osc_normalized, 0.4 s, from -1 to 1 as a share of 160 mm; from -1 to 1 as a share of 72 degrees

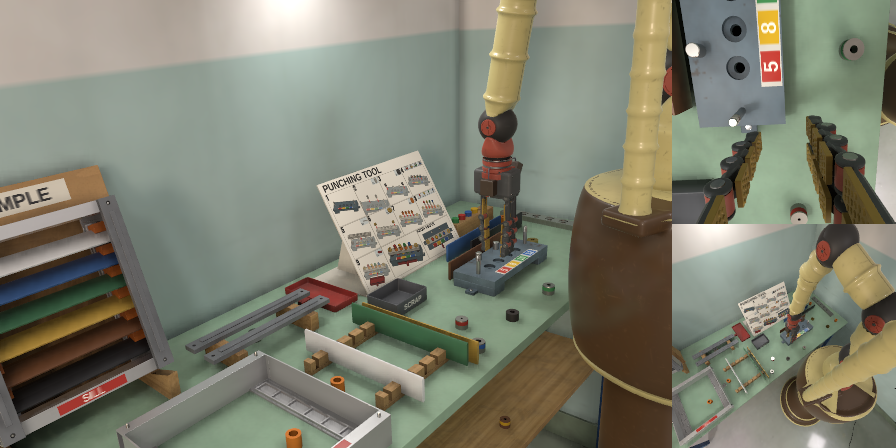R 386 114 953, 0 -1 -100, -94 -35 0, 42. Base. Camera -640 997 1483, 86 -40 -33, -44 -89 -7

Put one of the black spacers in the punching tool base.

[-0.504, 0.187, -0.028, 0.000, 0.000, 0.000, 0.37, 0.000, 0.000, 0.000]
